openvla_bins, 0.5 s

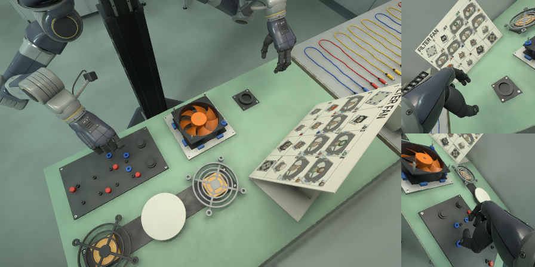R -274 31 660, 1 47 88, 82 50 -28, 11, tips 18 28 106, 18 65 108, 6 43 74, -10 40 66, -22 39 60. L 247 -251 738, 0 48 88, -51 -76 41, 62, tips 15 -8 124, 23 -85 125, 6 -85 125, -10 -40 66, -22 -39 60. Base. Camera 680, 0 -47 -88

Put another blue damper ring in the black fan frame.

98 150 153 128 127 127 30 128 128 128 128 128 128 128 128 128 128 128 128 128 128 128 128 128 128 128 128 128 164 128 128 128 128 128 128 128 128 128 128 128 128 128 128 128 128 128 128
